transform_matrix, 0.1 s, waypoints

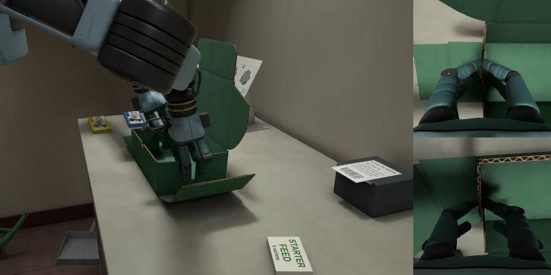R 427 -105 52, 14 0 -99, 0 100 0, 0, tips 19 -10 132, 19 4 126, -19 26 111, -19 -26 111. L 430 147 61, 35 1 -94, 4 -100 0, 0, tips 19 5 130, 19 -7 130, -19 -24 131, -19 24 131. Base. Camera 193 -816 391, 33 88 -33, 94 -35 1
right matrix: -0.991 0.000 0.136 0.427 -0.001 1.000 -0.001 -0.105 -0.136 -0.001 -0.991 0.052; gripper: 0.000; thumb: 0.019 -0.010 0.132; index: 0.019 0.004 0.126; middle: -0.019 0.026 0.111; ring: -0.019 -0.026 0.111
left matrix: 0.936 0.039 0.350 0.430 0.036 -0.999 0.014 0.147 0.350 0.000 -0.937 0.061; gripper: 0.000; thumb: 0.019 0.005 0.130; index: 0.019 -0.007 0.130; middle: -0.019 -0.024 0.131; ring: -0.019 0.024 0.131
base: 0.000 0.000 0.000

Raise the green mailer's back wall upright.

right matrix: -0.991 -0.010 0.134 0.427 -0.009 1.000 0.006 -0.105 -0.134 0.005 -0.991 0.051; thumb: 0.019 0.003 0.126; index: 0.019 -0.007 0.121
left matrix: 0.964 0.047 0.263 0.426 0.045 -0.999 0.015 0.147 0.264 -0.002 -0.965 0.056; thumb: 0.019 -0.019 0.115; index: 0.019 0.030 0.101
base: 0.000 0.000 0.001
